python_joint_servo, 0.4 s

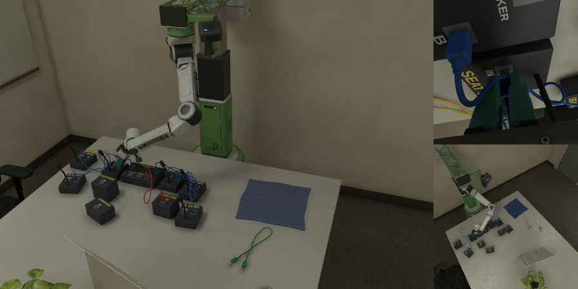R joints -35 60 119 89 -75 -36 33, 675 -256 78, -1 -53 -85, 100 -2 0, 14. Torso joints 562. Base. Camera 2226 953 1314, -79 -33 -51, -36 93 -3
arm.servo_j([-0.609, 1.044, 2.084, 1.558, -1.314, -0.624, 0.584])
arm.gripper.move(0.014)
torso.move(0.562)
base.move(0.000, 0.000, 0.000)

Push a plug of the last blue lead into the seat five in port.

arm.servo_j([-0.605, 1.016, 2.091, 1.515, -1.323, -0.607, 0.622])
arm.gripper.move(0.000)
